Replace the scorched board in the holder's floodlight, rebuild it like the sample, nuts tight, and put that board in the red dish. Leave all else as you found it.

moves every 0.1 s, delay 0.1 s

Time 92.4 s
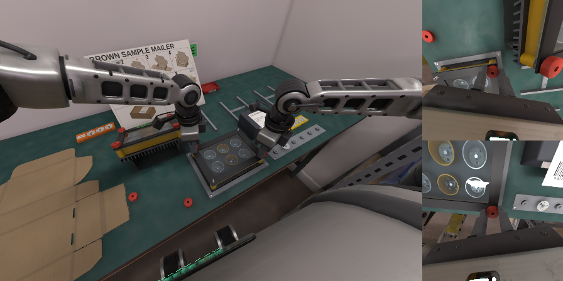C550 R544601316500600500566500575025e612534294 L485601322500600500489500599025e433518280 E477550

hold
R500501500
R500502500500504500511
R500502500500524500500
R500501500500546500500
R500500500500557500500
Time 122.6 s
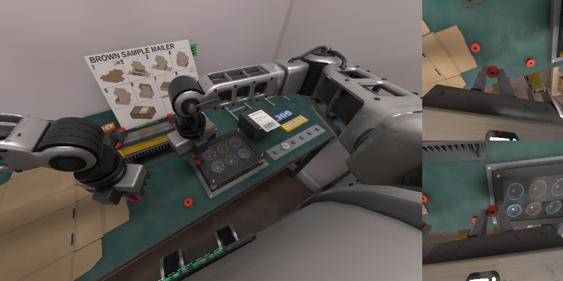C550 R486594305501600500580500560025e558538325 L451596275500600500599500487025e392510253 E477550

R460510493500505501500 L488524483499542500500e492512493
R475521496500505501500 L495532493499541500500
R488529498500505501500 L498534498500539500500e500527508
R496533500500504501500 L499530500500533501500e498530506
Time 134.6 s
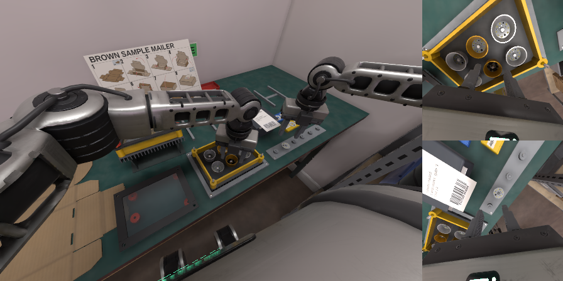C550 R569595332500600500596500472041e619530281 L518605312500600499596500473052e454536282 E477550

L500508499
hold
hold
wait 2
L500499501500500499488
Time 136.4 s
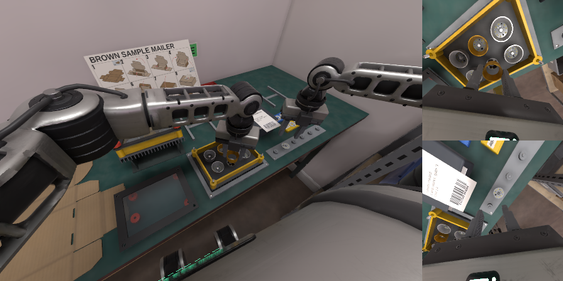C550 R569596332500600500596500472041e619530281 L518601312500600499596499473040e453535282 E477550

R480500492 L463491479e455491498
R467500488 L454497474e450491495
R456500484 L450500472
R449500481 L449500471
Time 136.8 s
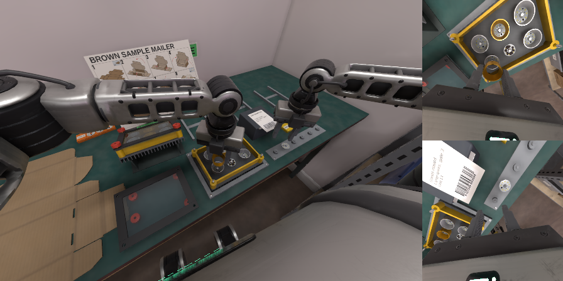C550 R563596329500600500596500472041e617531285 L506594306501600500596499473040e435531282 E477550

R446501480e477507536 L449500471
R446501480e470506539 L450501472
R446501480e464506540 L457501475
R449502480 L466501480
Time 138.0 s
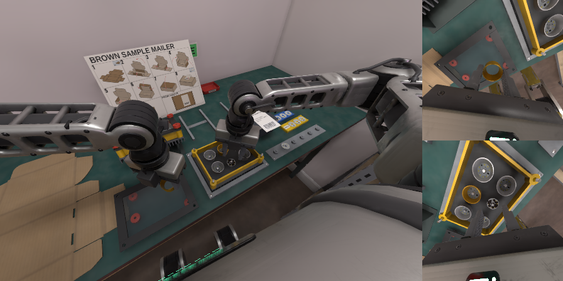C550 R518600313500600500596500472041e590539314 L471594286500600500596500473040e402529267 E477550

R500503500
R500507500
R500513500
R500518499
R500519499
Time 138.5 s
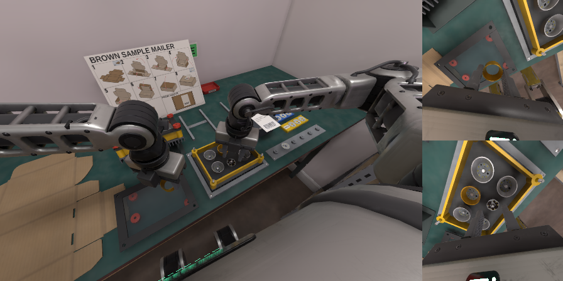C550 R518603313500600500596500472041e590541314 L472594286500600500596500473040e403529267 E477550

R500517500
R500512500
R500507500
hold
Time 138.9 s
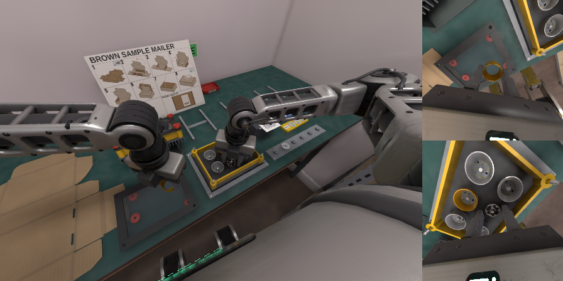C550 R518610312500600500596500472041e589544314 L472594286500600500596500473040e403529267 E477550

hold
R500500500500500500487
hold
hold
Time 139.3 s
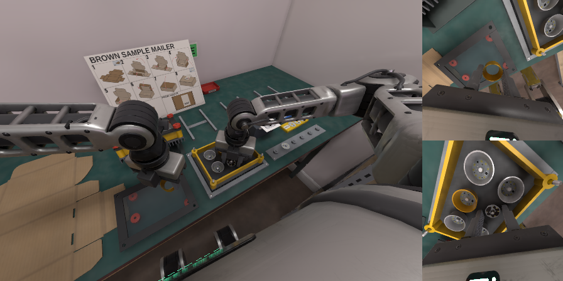C550 R518611312500600500596500472030e589544314 L472594286500600500596500473040e403529267 E477550

hold
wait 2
R500495500
R500489500
R500480500
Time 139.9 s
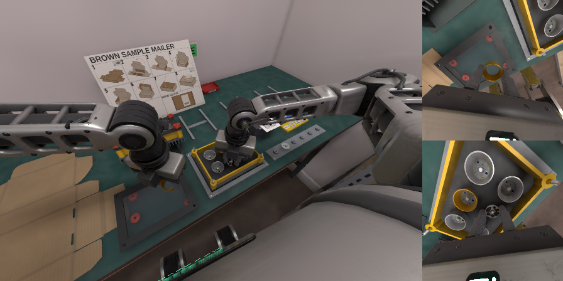C550 R518609312500600500596500472031e589544314 L472594286500600500596500473040e403529267 E477550

R502473501
R511474503
R522480507
R536488512
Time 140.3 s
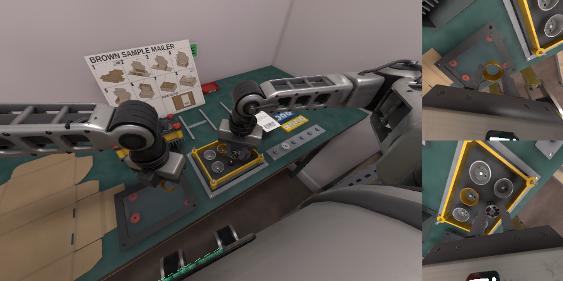C550 R521599313500600500596500472031e592540313 L472594286500600500596500473040e403529267 E477550

R547495515
R553499517
R554500517
R554501518
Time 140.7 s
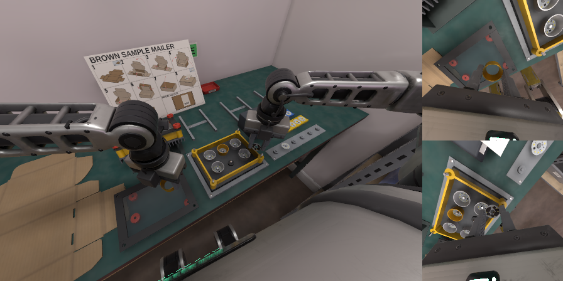C550 R538597319500600500596500472031e607535299 L471594286500600500596500473040e402529267 E477550

R552502517
R542508514
R531515510
R517522505
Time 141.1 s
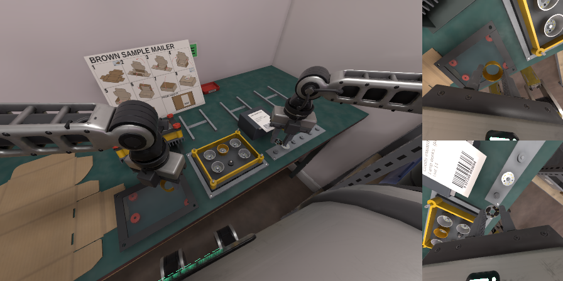C550 R560598326500600500596500472031e617531284 L471594286500600500596500473040e402529267 E477550

R506526502
R500524500
R500518500
R500509500
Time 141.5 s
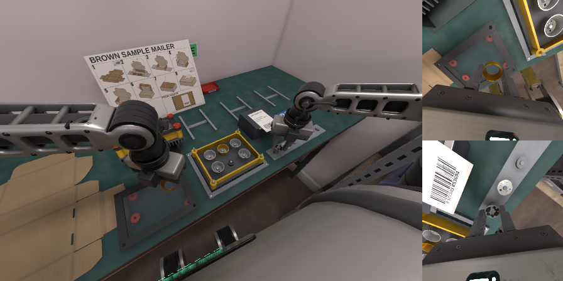C550 R564609327500600499596500472031e618532284 L472594286500600500596500473040e403529267 E477550

hold
hold
R500501500
R500503500
R500505500
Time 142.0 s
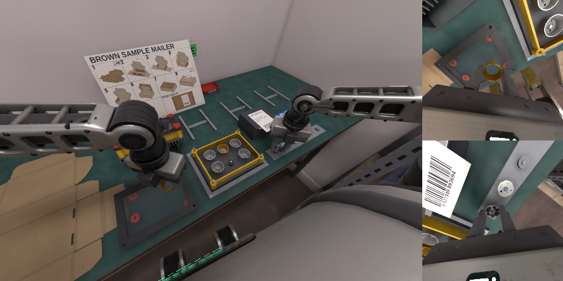C550 R564611327500600500596500472031e617532285 L472594286500600500596500473040e403529267 E477550

R500506500
R500507500
R500506501
R500504501
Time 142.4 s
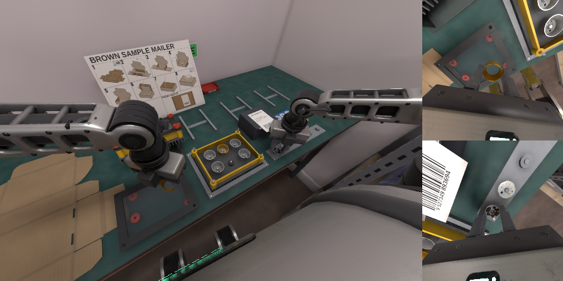C550 R564614327500600500596500472031e617533286 L472594286500600500596500473040e403529267 E477550

R500501500
hold
hold
R500500500500500500511
hold
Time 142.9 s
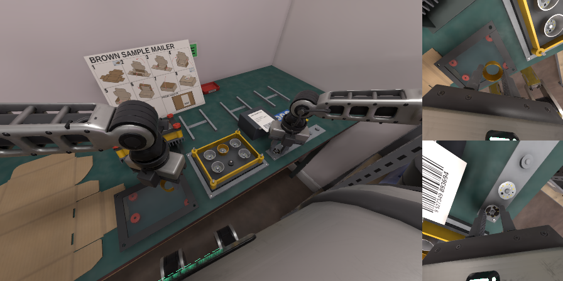C550 R564614328500600500596500472031e617533286 L472594286500600500596500473040e403529267 E477550

hold
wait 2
R500497500
R500493500500501500500
R500488500500505500500
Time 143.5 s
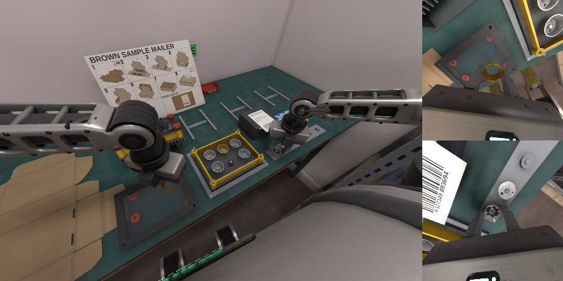C550 R564614328500600500596500472042e617533286 L472594286500600500596500473040e403529267 E477550

R501485500500511500500
R504488502500524500500
R508493505500539500500
R511497506500550500500
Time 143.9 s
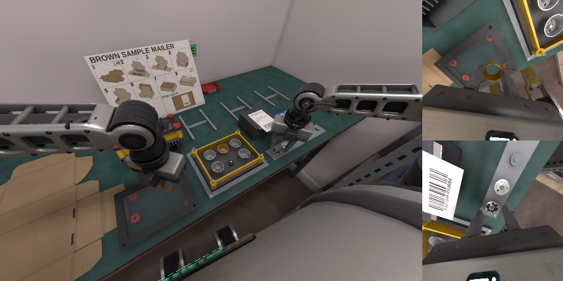C550 R565609328500600500589500455042e618532284 L472594286500600500596500473040e403529267 E477550

R511499506500555500500
R511500506500557500500
R511500506500558500500
R511499506500558500500
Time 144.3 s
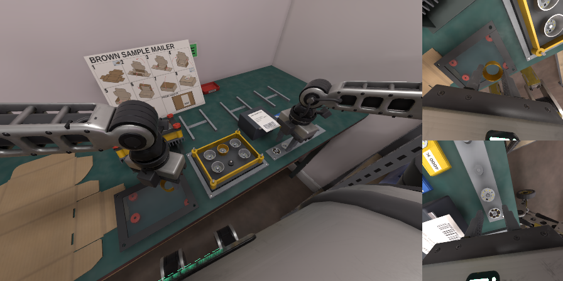C550 R570608331500600500531500405042e618531282 L472594286500600500596500473040e403529267 E477550

R511499506500557500500
R509500506500552500500
R508500505500544500500
R505500503501529500500
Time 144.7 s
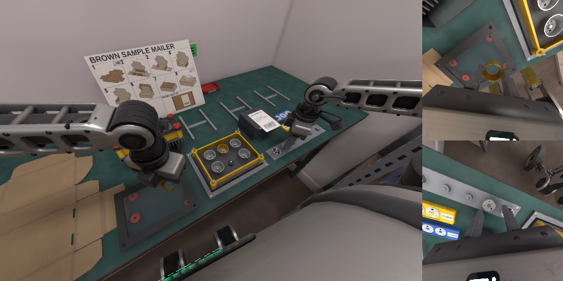C550 R574608333500600500451499413042e619530281 L472594286500600500596500473040e402529267 E477550

R503500501501515500500
hold
hold
hold
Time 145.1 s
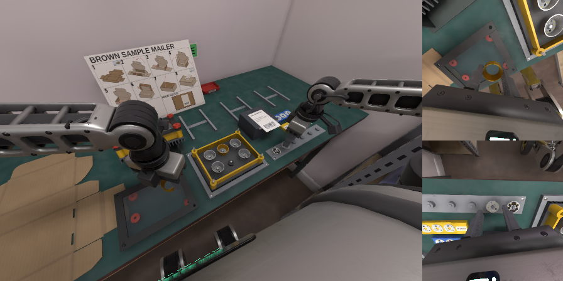C550 R576608334499600501428500431042e619530280 L472594286500600500596500473040e403529267 E477550

R500503500499502500500
R499507500499503500500
R499512501500504500500
R499514501501504500500
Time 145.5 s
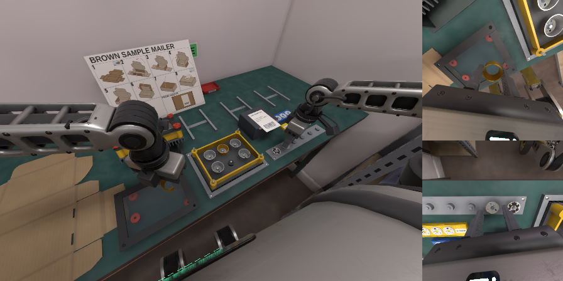C550 R575610334499600500426499433042e619530281 L472594286500600500596500473040e403529267 E477550

R500512500
R500509499
hold
hold
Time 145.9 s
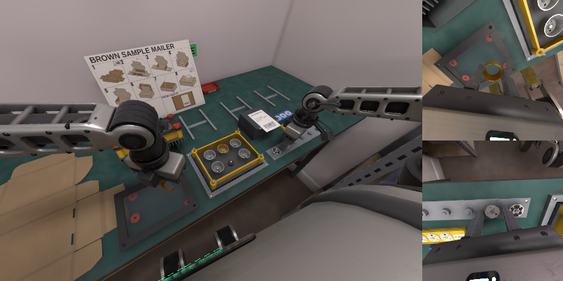C550 R575614334499600500424500435042e618531283 L472594286500600500596500473040e402529267 E477550

R500500501
R500500501500500500487
hold
hold
hold
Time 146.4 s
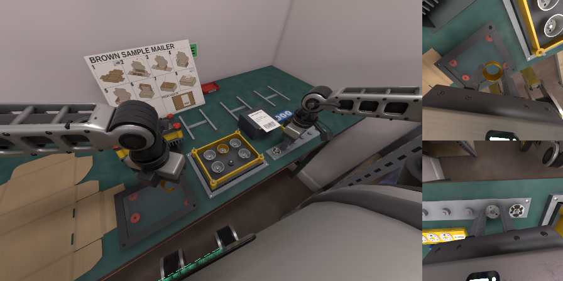C550 R575614334499600500424500435030e618531283 L472594286500600500596500473040e403529267 E477550

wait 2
R500495500500494500500
R500489500500487500500
R500479500500477500500
R499472499500469500500
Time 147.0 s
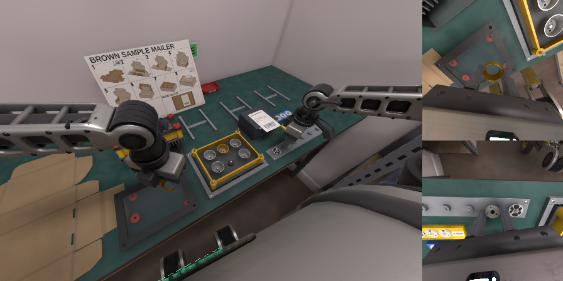C550 R575612334499600500430500428031e619531282 L472594286500600500596500473040e403529267 E477550

R496470498500463499500
R490473496500461499500
R478480492499460500500
R465488487499460500500
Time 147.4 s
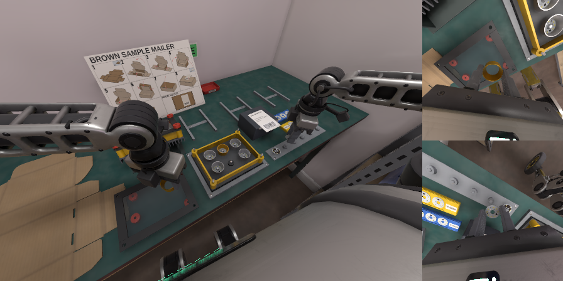C550 R574601334500600501468501405031e619529280 L472594286500600500596500473040e402529267 E477550

R454495483500460500500
R448499481500460500500
R446501479499460500500
R446501479500461500500e475514536
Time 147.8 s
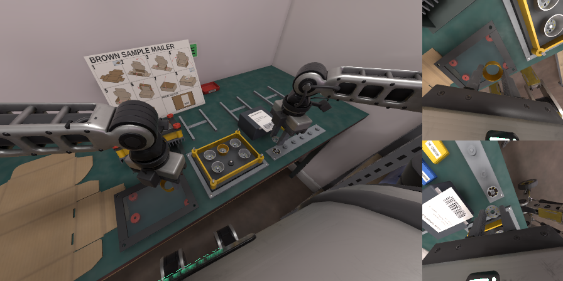C550 R555597326500600500534500406031e615533288 L472594286500600500596500473040e403529267 E477550

R446500479500461500500
R446500481500461500500
R450502482499464501500
R458505484499469501500
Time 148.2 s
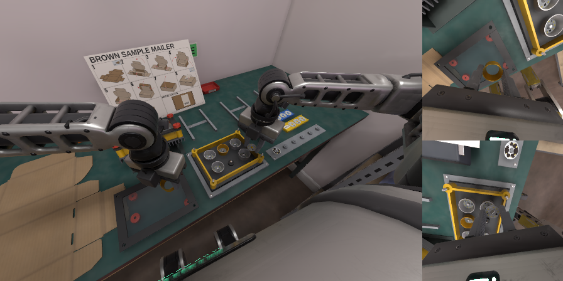C550 R534597319501600500577500436031e602539304 L472594286500600500596500473040e403529267 E477550

R472511489500479500500
R485516494500489500500
R494518498
R498517499500499501500
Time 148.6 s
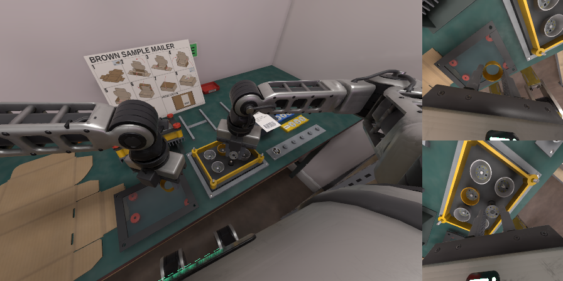C550 R519601313501600500596499471031e591545313 L472594286500600500596500473040e403529267 E477550

R500513500
R500509500
R500505500
hold
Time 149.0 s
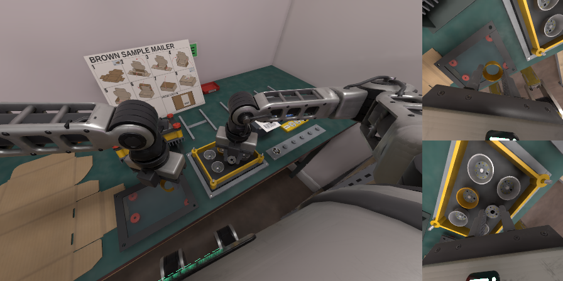C550 R518607312500600500596500472031e590547312 L472594286500600500596500473040e402529267 E477550

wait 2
R500500500
R500501500
R500504500
R500506500
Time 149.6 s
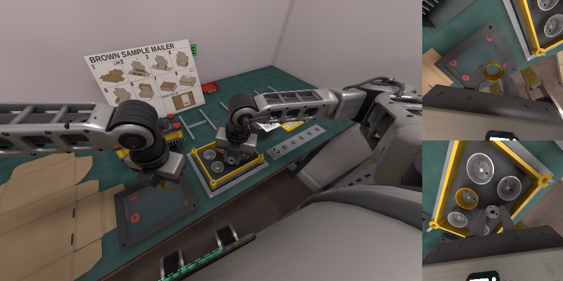C550 R518608312500600500596500472031e590547312 L472594286500600500596500473040e403529267 E477550

R500507500
R500506500
R500504500
hold
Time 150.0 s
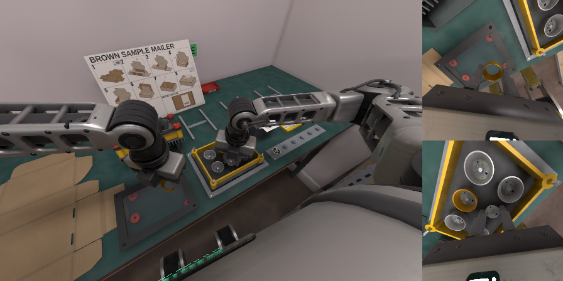C550 R518610312500600500596500472031e590549312 L472594286500600500596500473040e402529267 E477550

hold
hold
R501500500500500500511
hold
R500500500
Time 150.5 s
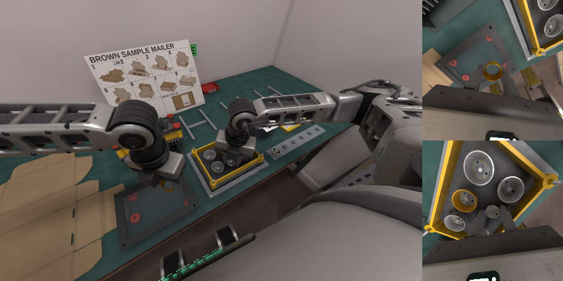C550 R518611312500600500596500472042e590549312 L472594286500600500596500473040e403529267 E477550

hold
R500497500
R500492500
R500484500
R500476500
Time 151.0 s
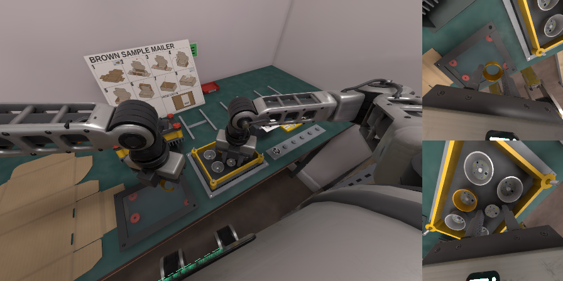C550 R518609312500600500596500472042e590548312 L472594286500600500596500473040e402529267 E477550

R504472502
R511474505
R523481509 L502500501
R537489514 L506500503
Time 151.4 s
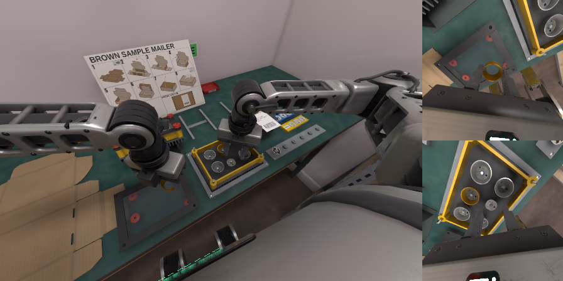C550 R519600313500600500596500472042e593544311 L472594286500600500596500473040e403529267 E477550

R548496517 L516500509
R552499519 L529500516
R554500520 L540500523
R555500521 L547500527
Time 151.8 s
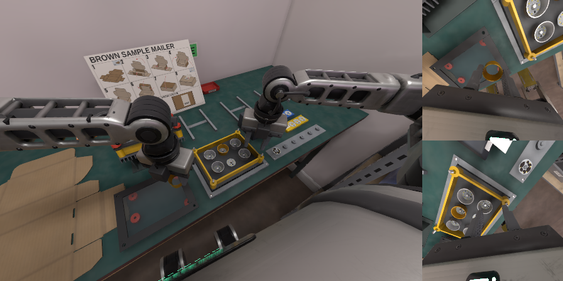C550 R539595320499600500596500472042e608537299 L478594290500600500596500473040e409530272 E477550

R553500520 L550500528
R549501518 L550500528e554501517
R539500515 L549500528e552499512
R526500510 L548501528
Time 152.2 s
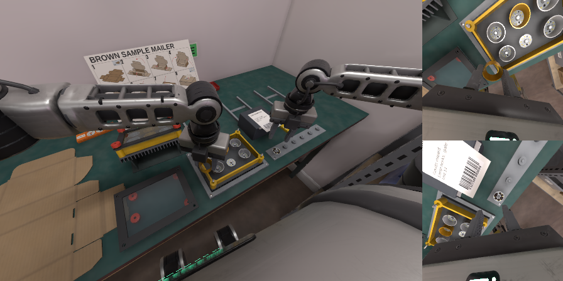C550 R561596329499600500596501472042e618531284 L499594301500600499596500473040e431532281 E477550

R514500505 L541505523
L530511517
L517517511
L507520505
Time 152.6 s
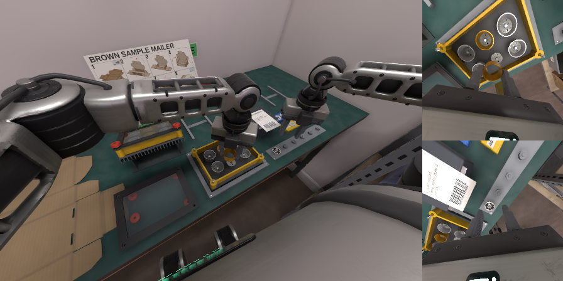C550 R569595332500600500596500472042e619529281 L516596311500600499596500473040e451534283 E477550

L501518501
L500513500
L500508500
hold
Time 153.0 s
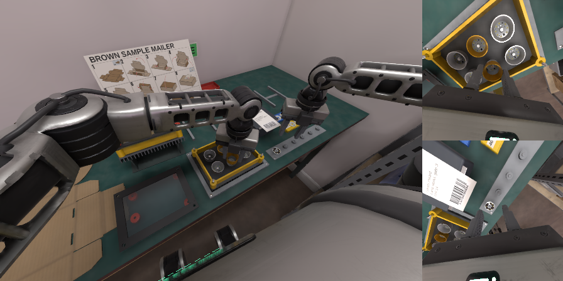C550 R569595331500600500596500472042e619529281 L518604312500600500596500473040e454538282 E477550

hold
hold
L500501501
L499502500
L499505500
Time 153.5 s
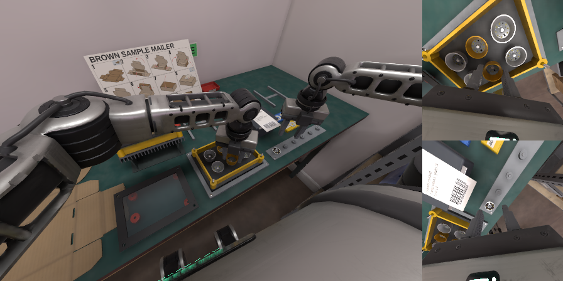C550 R569595331500600500596500472042e619529281 L518605313500600500596500473040e454538282 E477550

L500507500
L500506500
L500505499
hold
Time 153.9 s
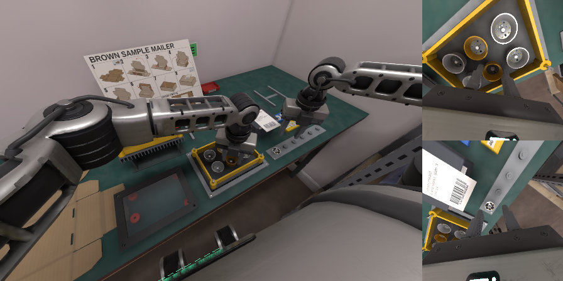C550 R569595331500600500596500472042e619529281 L518607312500600500596500473040e454540282 E477550

L500501500
hold
hold
L500500500500500500511
hold
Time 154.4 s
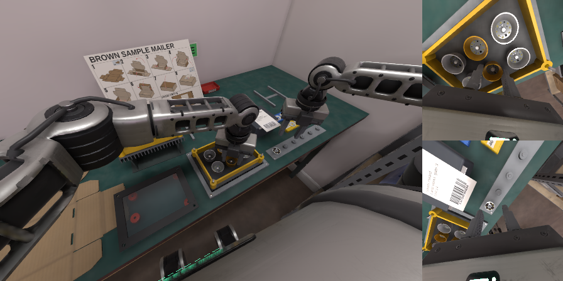C550 R569595331500600500596500472042e619529281 L518608312500600500596500473041e454540282 E477550

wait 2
L500499500
L500495500
L500489500
L500481500e497486501
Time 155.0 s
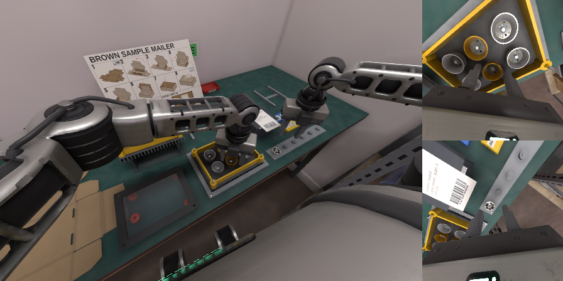C550 R569595331500600500596500472042e619529281 L518607312500600500596500473051e454540282 E477550

R499500500500500500503 L498475499500501500503
R494500498500501500500 L487477493500503500500
R487500494500503500507 L473483485499505500507
R473500488500506499500 L461491479500508500500
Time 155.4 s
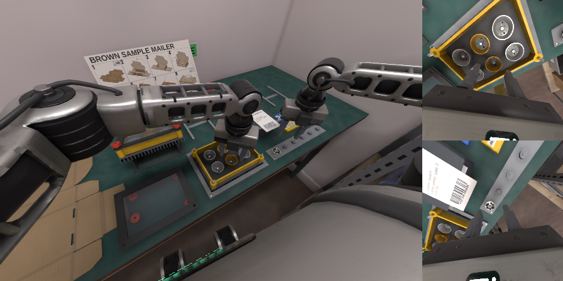C550 R568596331500600500596500472045e619530281 L516598311500600500596500471054e450534283 E477550

R461500483500509500506 L453497475500510500504
R452500480500510500500 L449500473499510500500e445495489
R448500478500511500506 L449500472499510500504e447493485
R447500477500512500500e473514537 L449501472499511501500
